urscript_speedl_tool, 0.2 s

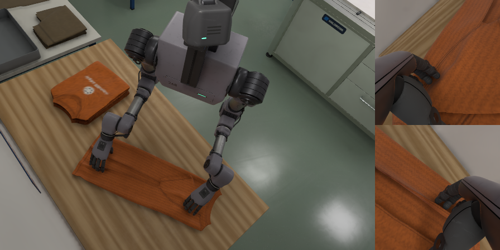R -184 1344 612, -1 100 -1, -34 -1 -94, 90, tips 16 -6 124, 25 99 125, 5 99 125, -15 99 122, -38 95 107. L 251 1344 440, -2 100 -2, 79 3 62, 90, tips 14 5 125, 25 -99 125, 5 -100 125, -16 -100 121, -38 -95 107. Base. Camera 1362, 14 84 53, 99 -16 0

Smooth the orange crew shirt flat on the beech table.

speedl(in_tool([0.000, 0.000, 0.000, 0.00, 0.00, 0.00]), a=5) # right
rq_move(18) # right
set_thumb([-0.005, -0.004, 0.003]) # right
set_index([0.000, 0.000, 0.000]) # right
set_middle([0.000, 0.006, 0.006]) # right
set_ring([0.000, 0.000, 0.000]) # right
set_little([0.000, 0.000, 0.000]) # right
speedl(in_tool([0.000, 0.000, 0.000, 0.00, 0.00, 0.00]), a=5) # left
rq_move(16) # left
set_thumb([0.000, 0.000, 0.000]) # left
set_index([0.000, 0.005, 0.004]) # left
set_middle([0.000, 0.000, 0.000]) # left
set_ring([0.000, 0.000, 0.000]) # left
set_little([0.000, 0.000, 0.000]) # left
set_base([-0.009, -0.036, 0.12])
